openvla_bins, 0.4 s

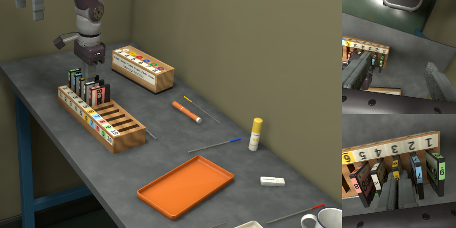R -242 -97 1675, -9 86 51, -59 -45 67, 8. L -392 -289 1576, -9 86 51, -62 -44 64, 94. Camera 888, 9 -86 -51

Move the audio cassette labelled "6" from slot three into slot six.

132 90 105 128 128 128 1 128 128 128 128 128 128 255
